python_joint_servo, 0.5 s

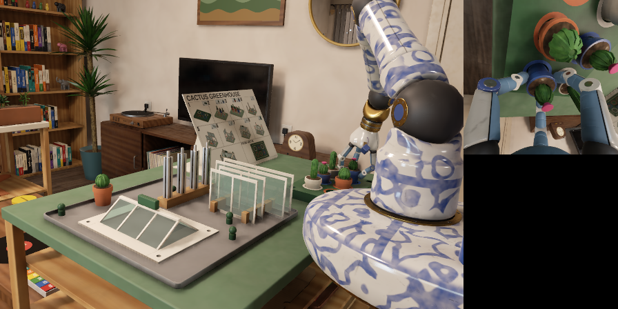R joints 45 50 -29 95 55 40 -97, 324 -480 68, 25 -10 -96, 95 -16 26, 44, tips 0 -31 146, 27 16 145, -25 14 145. Torso joints 589. Base. Camera -59 727 410, 56 -79 -25, -80 -59 6
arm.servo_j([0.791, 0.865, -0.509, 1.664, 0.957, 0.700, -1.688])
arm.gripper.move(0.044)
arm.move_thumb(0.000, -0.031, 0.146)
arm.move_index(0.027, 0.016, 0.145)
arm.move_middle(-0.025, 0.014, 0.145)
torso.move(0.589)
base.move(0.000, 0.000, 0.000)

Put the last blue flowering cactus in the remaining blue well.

arm.servo_j([0.806, 0.888, -0.487, 1.663, 0.976, 0.674, -1.710])
arm.gripper.move(0.029)
arm.move_thumb(0.000, -0.010, 0.137)
arm.move_index(0.000, 0.000, 0.132)
arm.move_middle(0.000, 0.001, 0.132)
